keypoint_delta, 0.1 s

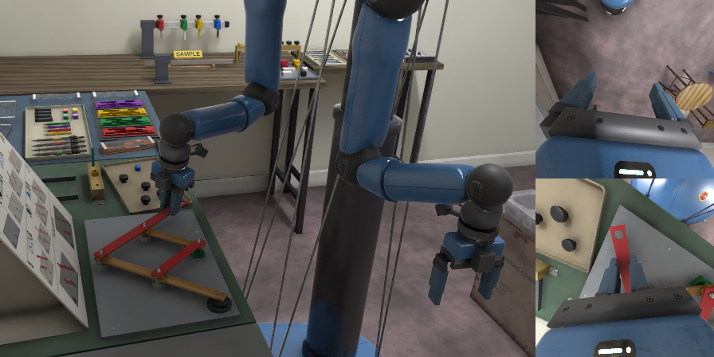R -184 750 1296, -8 99 15, 86 15 -50, 20. L 406 666 904, 0 100 0, 97 0 25, 94. Base. Camera 1604, 3 45 89, 100 -7 0

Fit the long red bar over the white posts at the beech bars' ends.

R489501506539507480504497499 L500500500 B500500500
